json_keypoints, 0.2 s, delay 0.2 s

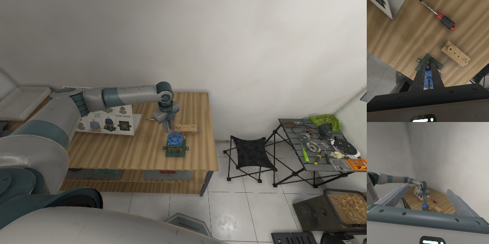R 442 -311 1435, 35 93 -7, 89 -36 -27, 128. L 561 234 999, -1 1 -100, 87 -50 -1, 20. Base. Head 16 51. Camera 129 21 1643, 61 18 -77, 28 -96 0
{"right": {"points": [400.0, -423.4, 1443.4, 375.9, -285.0, 1454.9, 508.3, -337.8, 1415.1]}, "left": {"points": [562.4, 232.8, 1119.1, 578.3, 224.0, 998.8, 543.7, 243.7, 999.4]}, "base": [0.0, 0.0, 0.000], "head": [0.283, 0.883]}

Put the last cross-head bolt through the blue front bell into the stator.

{"right": {"points": [400.2, -423.7, 1443.4, 376.1, -285.3, 1454.7, 508.5, -338.1, 1415.0]}, "left": {"points": [617.4, 196.3, 1127.2, 635.2, 192.2, 1006.9, 596.4, 201.6, 1007.4]}, "head": [0.285, 0.883]}
